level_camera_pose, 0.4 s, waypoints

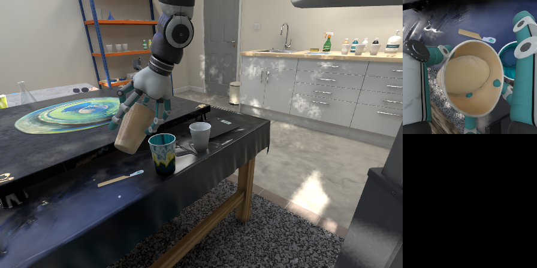R -178 209 548, -47 88 5, 87 47 -16, 80, tips 0 -48 146, 89 -29 145, 28 39 146, -27 40 146, -89 -29 145. Camera 433, -1 43 90, 100 3 0
R456552387453588505587547484080t500500500i500500500m500500500r500500500l500500500

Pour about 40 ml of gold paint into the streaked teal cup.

R460557391454589505585545474066t500524493m487482494r513481494l499500499
